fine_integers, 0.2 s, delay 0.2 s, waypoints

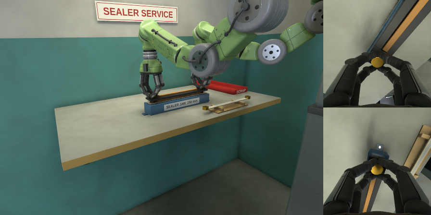R 465 -10 87, 0 0 -100, -96 -27 0, 0, tips 20 -6 145, 18 9 146, -18 5 145, -18 -7 146. L 464 270 87, -1 0 -100, -84 -55 0, 0, tips 19 8 145, 18 -7 145, -18 -7 146, -18 8 145. Base. Camera -249 625 288, 83 -46 -32, -50 -87 -4
46550,-962,8708,25069,-18928,-36,0,1974,-627,14478,1842,875,14631,-1842,550,14513,-1842,-675,14577,46381,27045,8676,27643,-14892,-84,0,1908,842,14475,1842,-657,14527,-1842,-711,14565,-1842,763,14525,0,0,0

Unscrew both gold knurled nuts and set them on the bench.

46676,-983,8876,25624,-18146,-41,0,1885,254,14039,1842,-950,13738,-1842,-949,13694,-1842,1001,13716,46302,27003,8720,28073,-14034,-91,0,1849,123,14111,1842,777,13800,-1842,804,13760,-1842,-739,13802,5,-9,-2
